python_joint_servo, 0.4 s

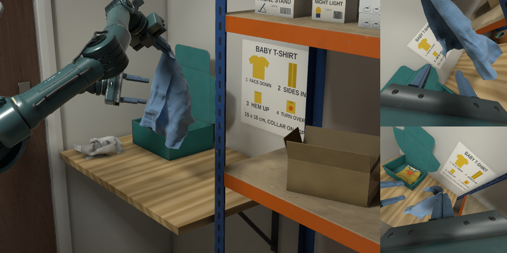R joints 117 10 -94 65 -106 67 -172, 667 -8 444, 79 10 -60, 52 -64 57, 2. L joints 54 37 -45 93 48 -32 -47, 669 124 286, 83 -53 -17, -40 -35 -84, 60. Torso joints 387. Base. Camera -292 -1390 754, 57 76 -31, 80 -61 -1
right.servo_j([2.046, 0.172, -1.649, 1.130, -1.857, 1.166, -3.001])
right.gripper.move(0.002)
left.servo_j([0.950, 0.638, -0.779, 1.624, 0.846, -0.553, -0.817])
left.gripper.move(0.060)
torso.move(0.387)
base.move(0.000, 0.000, 0.000)

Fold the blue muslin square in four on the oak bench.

right.gripper.move(0.000)
left.servo_j([0.966, 0.622, -0.793, 1.595, 0.851, -0.543, -0.840])
